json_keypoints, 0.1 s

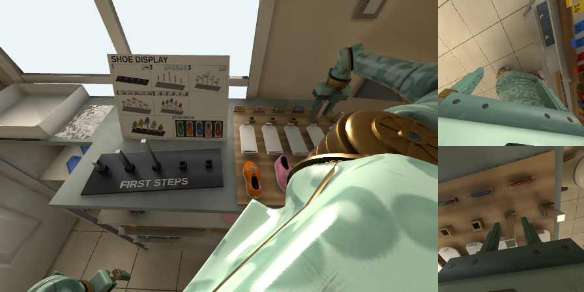R 183 -742 882, 1 -1 -100, -78 -63 0, 44. L 376 166 661, 0 0 -100, 0 -100 0, 110. Base. Head -50 49. Camera 145 -60 1300, 42 -50 -76, -76 -65 0
{"right": {"points": [181.6, -741.2, 1002.5, 207.3, -721.9, 882.5, 157.8, -761.9, 882.4]}, "left": {"points": [376.4, 166.4, 780.6, 376.3, 101.4, 660.6, 376.3, 231.4, 660.6]}, "base": [0.0, 0.0, 0.000], "head": [-0.866, 0.857]}

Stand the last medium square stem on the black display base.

{"right": {"points": [182.9, -740.7, 1003.0, 192.1, -734.6, 882.9, 173.7, -749.5, 883.0]}, "left": {"points": [376.5, 166.4, 780.4, 376.4, 101.4, 660.4, 376.4, 231.4, 660.4]}}
